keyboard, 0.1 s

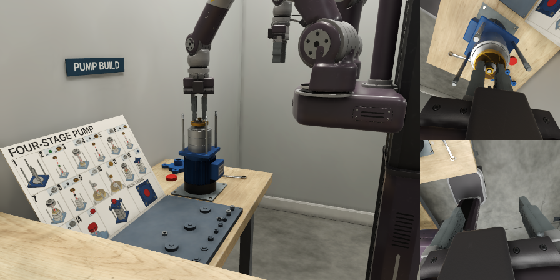R 266 25 1301, -1 100 0, 37 0 93, 94. L -34 198 1058, 1 100 0, -100 1 4, 20. Base. Camera 1180, 0 26 97, 100 0 0

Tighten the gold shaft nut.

-
